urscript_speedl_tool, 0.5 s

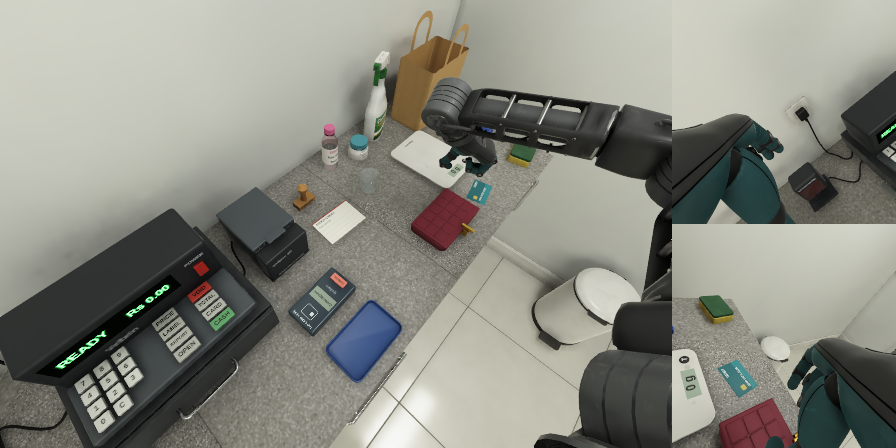R 306 531 518, -1 99 14, 99 2 -11, 36, tips 15 11 112, 16 82 114, 6 44 74, -10 40 66. L -493 237 -164, 0 100 0, 65 0 -76, 96, tips 15 12 123, 21 -106 124, 4 -106 125, -13 -107 122. Base. Head -41 56. Camera 1569, 0 83 56, 100 0 0

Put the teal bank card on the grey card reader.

speedl(in_tool([0.097, 0.151, 0.132, -0.09, 0.07, 0.66]), a=5) # right
rq_move(157) # right
set_thumb([0.000, 0.000, 0.000]) # right
set_index([0.000, 0.000, 0.000]) # right
set_middle([0.000, 0.000, 0.000]) # right
set_ring([0.000, 0.000, 0.000]) # right
speedl(in_tool([0.000, 0.000, 0.000, 0.00, 0.00, 0.00]), a=5) # left
rq_move(0) # left
set_thumb([0.000, 0.000, 0.000]) # left
set_index([0.000, 0.000, 0.000]) # left
set_middle([0.000, 0.000, 0.000]) # left
set_ring([0.000, 0.000, 0.000]) # left
set_base([0.000, 0.000, 0.000])
set_head([0.00, 0.00])
